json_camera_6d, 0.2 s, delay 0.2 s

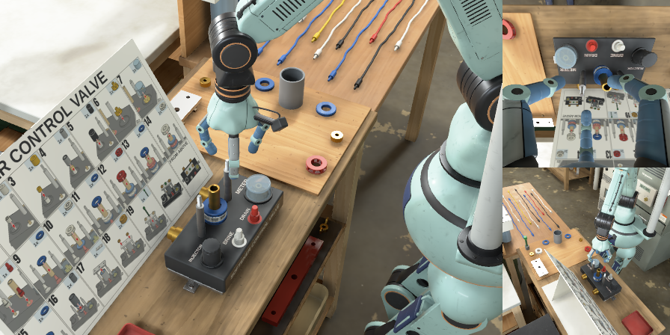R -33 -21 1272, -2 71 71, -84 37 -40, 69, tips 0 -42 144, 37 22 145, -37 21 145. Base. Camera 1067, 1 -71 -71
{"arm": {"position": [-0.033, -0.021, 1.272], "rotation": [0.543, 0.598, -0.589, -0.839, 0.373, -0.395], "gripper": 0.069, "thumb": [0.000, -0.042, 0.144], "index": [0.037, 0.022, 0.145], "middle": [-0.037, 0.021, 0.145]}, "base": [0.000, 0.000, 0.000]}

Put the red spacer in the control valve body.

{"arm": {"position": [0.038, -0.046, 1.331], "rotation": [0.543, 0.596, -0.592, -0.840, 0.379, -0.390], "gripper": 0.069, "thumb": [0.000, -0.043, 0.145], "index": [0.037, 0.021, 0.145], "middle": [-0.037, 0.021, 0.145]}, "base": [0.000, 0.000, 0.000]}
